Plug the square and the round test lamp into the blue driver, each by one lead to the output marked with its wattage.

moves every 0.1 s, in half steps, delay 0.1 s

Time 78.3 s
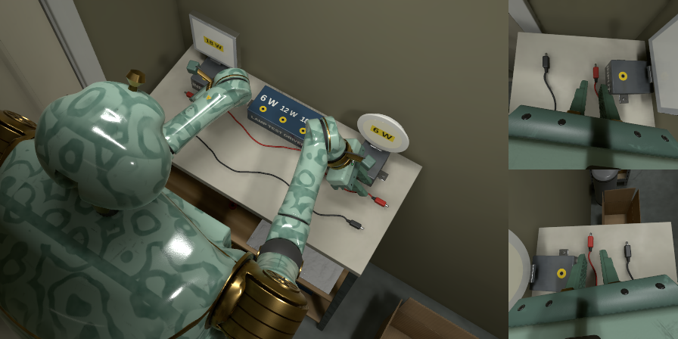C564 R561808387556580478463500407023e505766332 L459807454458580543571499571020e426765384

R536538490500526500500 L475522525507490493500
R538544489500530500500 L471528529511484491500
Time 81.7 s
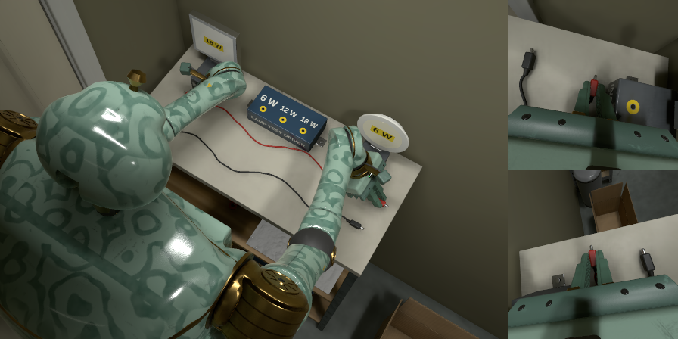C564 R572820384550581468445501417012e520760335 L451820463451580533554499584012e428759395

R480444505519512507500 L498446492504484479500
R475446508524516509500 L496448493508478474500
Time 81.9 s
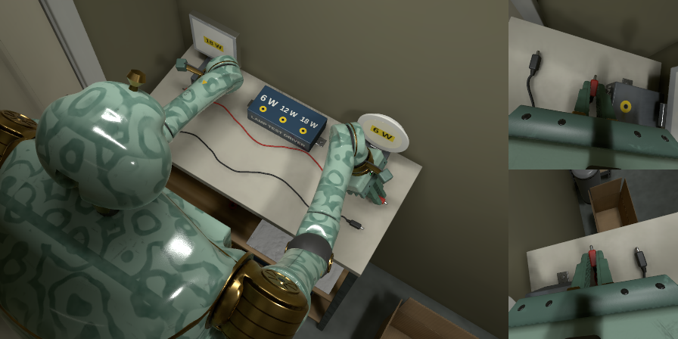C564 R570815384547584471442504418012e519762333 L451814462455583532551495586012e427761393

R472454512525518510500 L498454497507478472500
R472462515525518510500 L501462497507478472500
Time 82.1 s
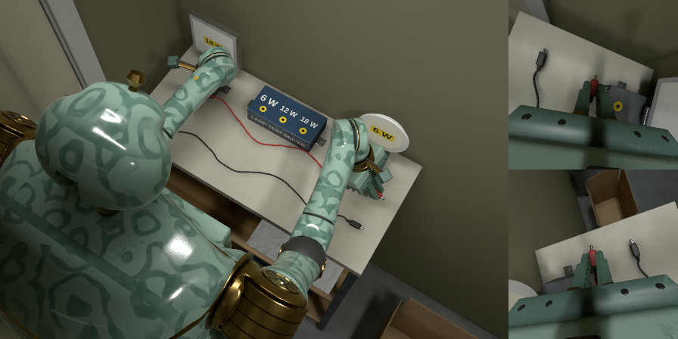C564 R567809385542588477437510423012e516764332 L451809462461587531542487590012e426763389

R468468517526516512500 L501470497507478472500
R468472520526516512500 L503474498506478471500
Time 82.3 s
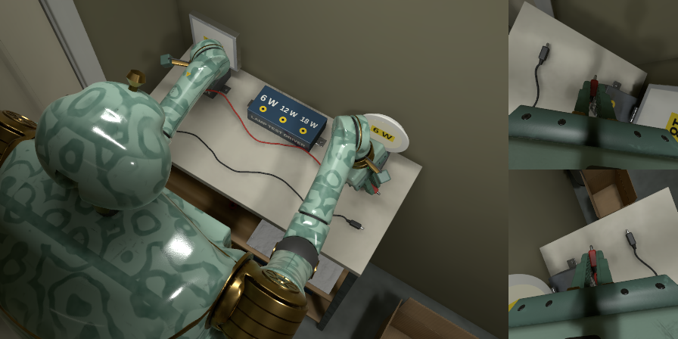C564 R564805387537591483432514428012e512765332 L451805461468590530533481592012e426764387

R466476521526518512500 L503476498507478470500
R467478523527518509500 L503478501508478471500e496506486
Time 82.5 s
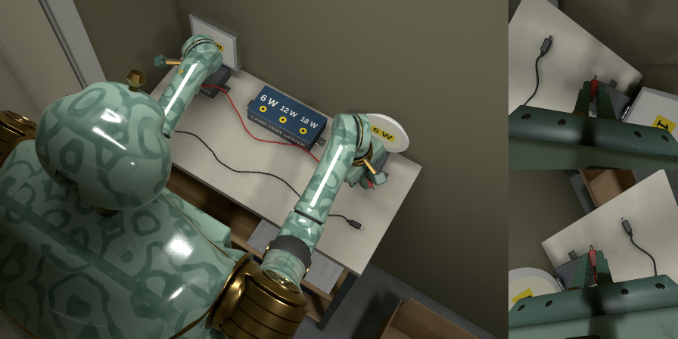C564 R560802389532594491427518434012e509765332 L451802461477593530523475594012e427765385

R467480523527516509500e477504497 L503480501507478472500e487508494
R466482525526516512500e486506492 L503482501506478471500e485508495
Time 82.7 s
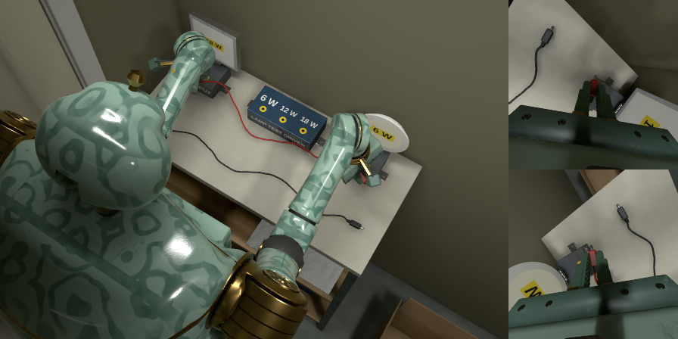C564 R556800392528596499422522442012e505765333 L452800461484594531512471595012e426766383

R466486525526516512500e494506490 L506486501507478470500e488508491
R467486527526516512500e496508486 L506488501507478470500e480510494
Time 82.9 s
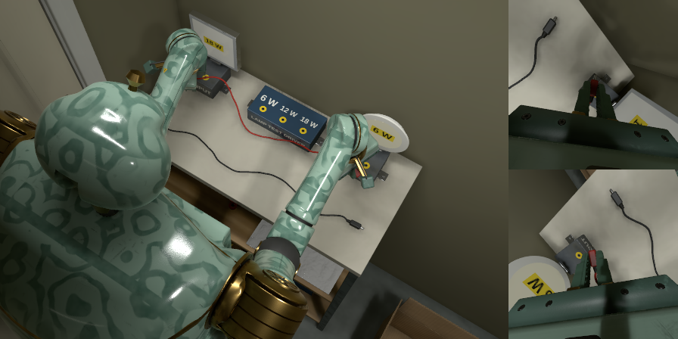C564 R553798395524597507417524449012e504766332 L452798461492594532500468595012e425767382

R469488526528516511500e498510482 L506488501506478471500e480510494
R467490527528516511500e499512479 L507488503506480471500
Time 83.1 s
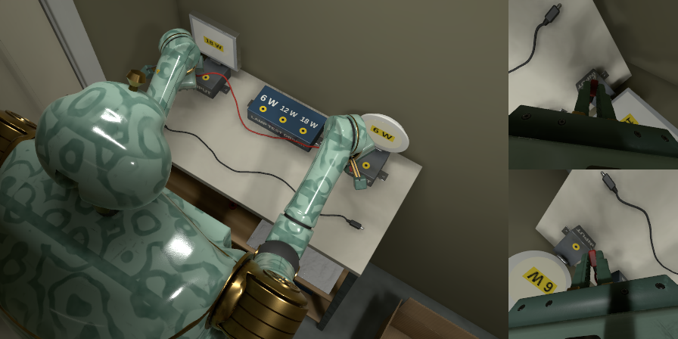C564 R549797398520597515413525457012e503767331 L453797462500594534488466593012e422768381

R466490528526516512500e497510480 L507490503508480471500
R467492527526516512500e495510480 L508492505508478471500e475512490
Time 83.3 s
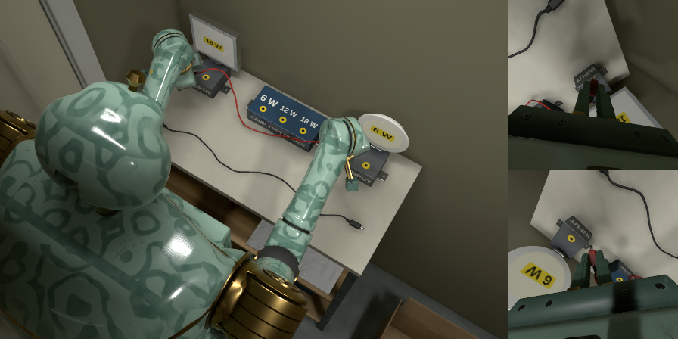C564 R546796401518595524410526465012e503768329 L453795462508593537477466591012e421769380

R468494529528516511500e500510477 L506494506506478471500e470512493
R468494532528516511500e500510474 L506496506506480471500
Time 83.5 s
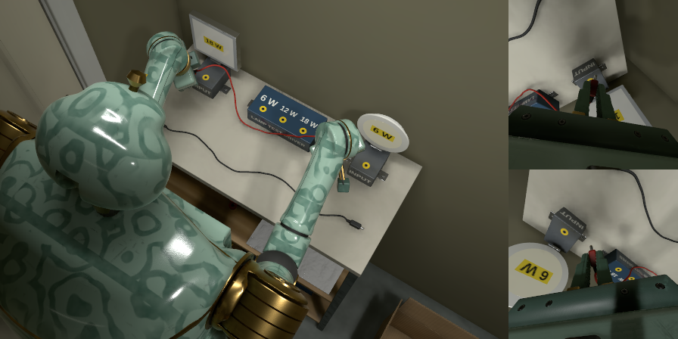C564 R542795404516593533407525473012e502769327 L454795463514590540466466588012e419770379

R469496531528516511500 L508496505508478471500
R471498529528516511500 L509498506508478471500
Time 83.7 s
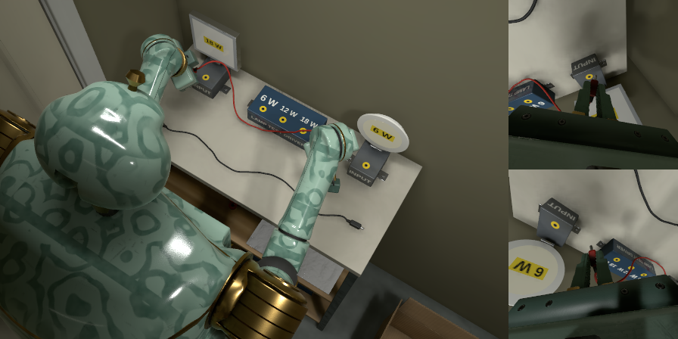C564 R538795408514590541404523482012e502770324 L455794463521588544456469584012e416771377

R470498532528516511500e490510480 L509500506507478470500e473512486
R470500532528516511500e501510476 L510502508507480470500e463512490
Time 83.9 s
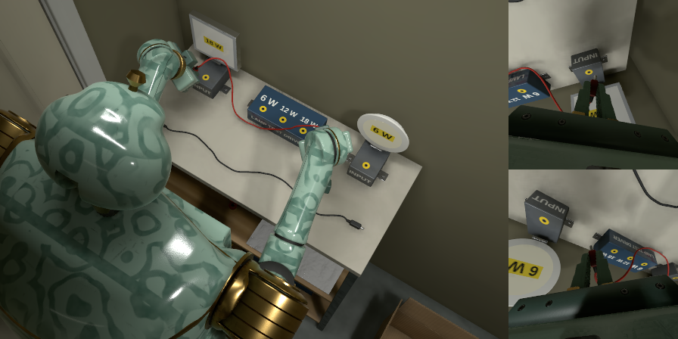C564 R535795411513586550403521490012e501771322 L456794464527584548445472579012e415772375

R473502533528516511500e503508475 L508502509507480470500e474508485
R473506533526516512500e493506481 L511504510507478470500e487506480
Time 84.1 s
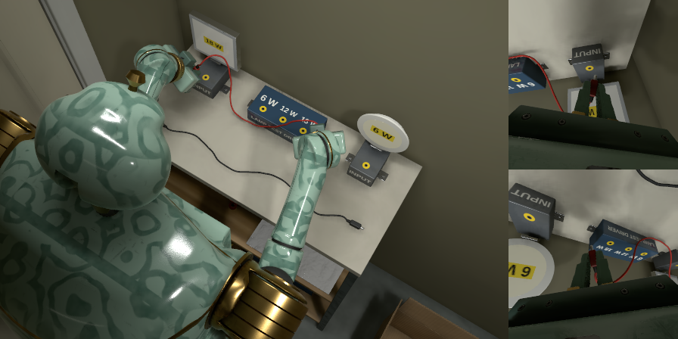C564 R532795415513581557402517498012e501772319 L457795465532579552436477574012e411773374

R475508532526516512500 L512506509508478471500e487506480
R476510534528516511500 L512510512508478471500e474506488
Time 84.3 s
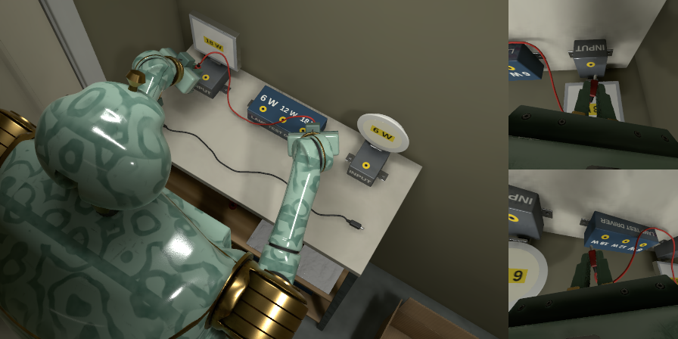C564 R529796419514574566401511508012e499773317 L459795466537572559426485566012e409774370

R480512536528516511500e499504484 L511514514507480470500e478504490
R483516534524516509500e509504488 L511516514507482472500e493502488
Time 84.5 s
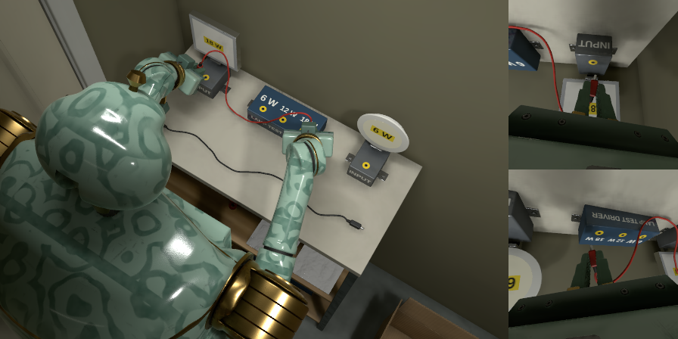C564 R527797422514569571401507513012e498773316 L460796468539568562421490561012e407774370

R491518527520512506500e501502494 L510518513505484478500e502502487
R497518518513508506500 L509516511503488486500e503500493
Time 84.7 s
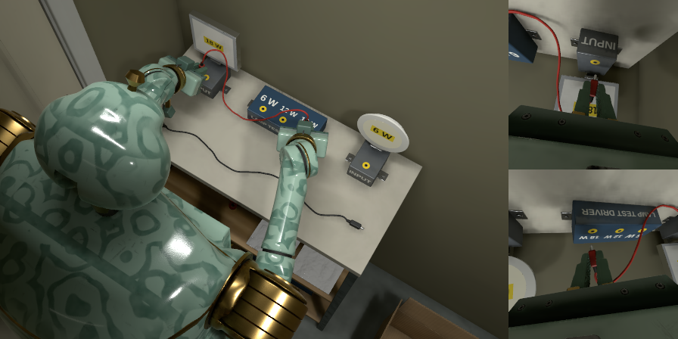C564 R525799426517563576402503519012e499773315 L461798469541563566417497555012e406775369

R500518512 L508516509e504498502
R502512508 L504512507
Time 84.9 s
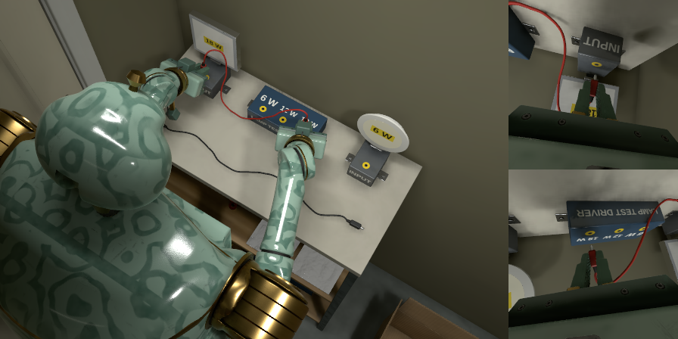C564 R525801428517560578402500522012e498774315 L462800471541560568414500552012e407775368

hold
R500500500
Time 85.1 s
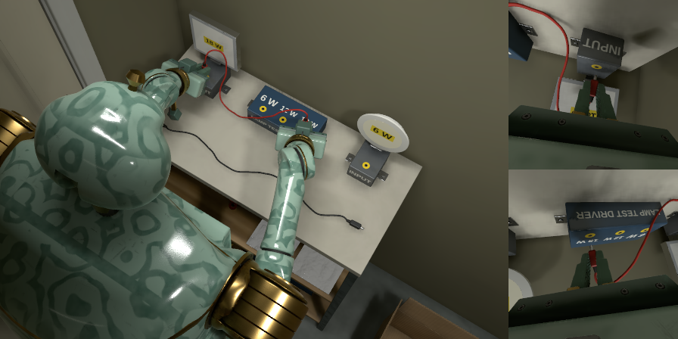C564 R525802429517560578402500522012e499773316 L462802471541560568414500552012e407775369

R499498498502500499500
hold
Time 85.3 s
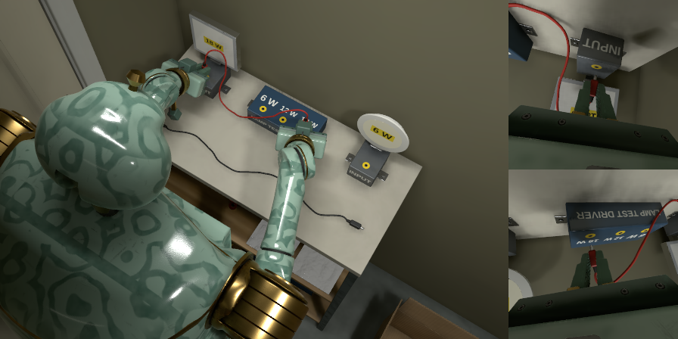C564 R525802429517560578402500522012e499773316 L462801471541560568415500552012e407775369

hold
R498510501 L501506497502500496500
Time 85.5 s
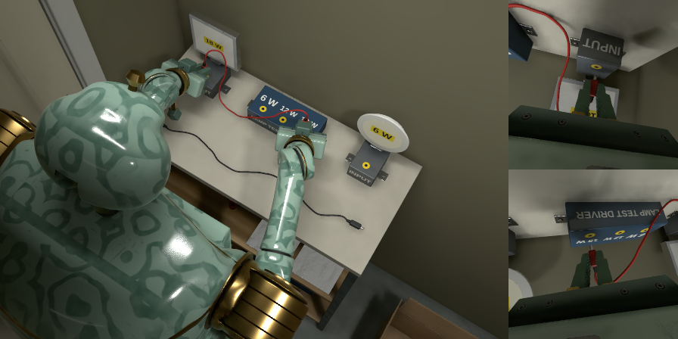C564 R525802429518560578402500522012e499773315 L462801471541560568415500552012e407775369

R498518504 L501512494
R498516504503500501500 L501514497
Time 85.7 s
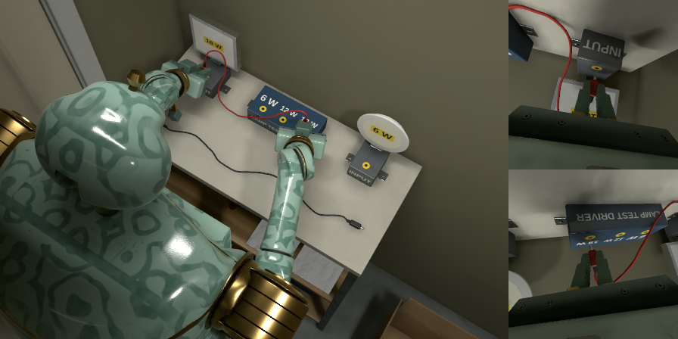C564 R525804429517560578402500522012e499773315 L462803471542559569414500552012e407775369

R500514500 L500512500502500499500
R501512497500500500500 L500510500
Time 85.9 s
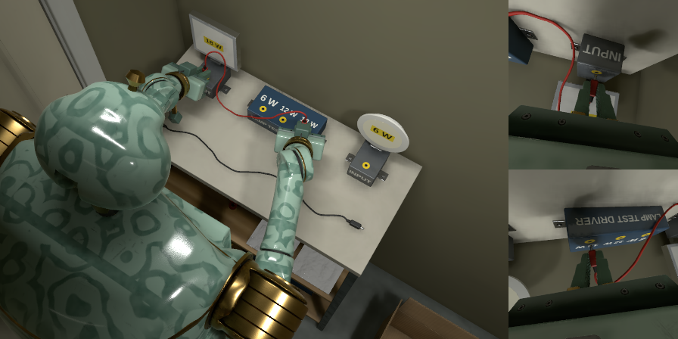C564 R525806429517559579402500522012e499773316 L463804471542559569414501552012e406775368

R499512498 L499512498
R500514500 L500514500
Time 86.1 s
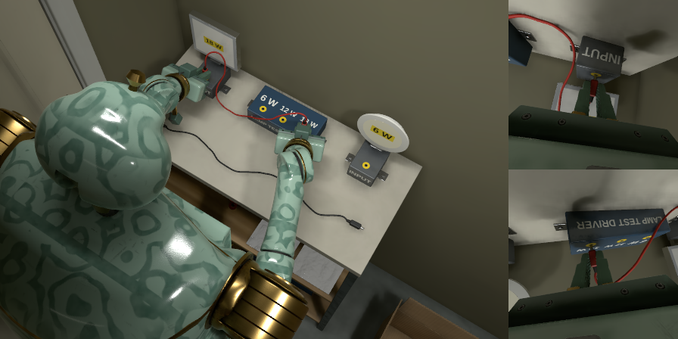C564 R525807429517559579402500522012e499773315 L462805471542558570414500552012e406775368

R501518502 L503518501
R501522502 L503522501
